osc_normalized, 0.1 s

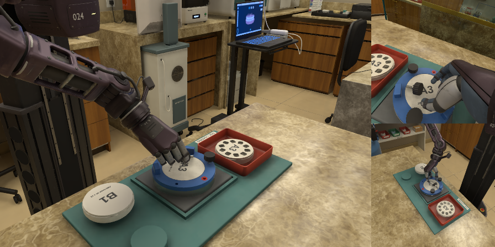R 473 -187 74, 17 40 -90, 92 -39 0, 22, tips 13 16 104, 13 63 105, 5 37 62, -8 34 55, -18 33 50. Base. Camera 699 -678 427, -34 82 -45, 92 39 0

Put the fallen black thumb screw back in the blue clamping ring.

[0.000, 0.000, 0.000, 0.010, -0.007, 0.029, 0.44, 0.000, 0.000, 0.000, 0.000, 0.000, 0.000, 0.000, 0.000, 0.000, 0.000, 0.000, 0.000, 0.000, 0.000, 0.000, 0.000, 0.000, 0.000]
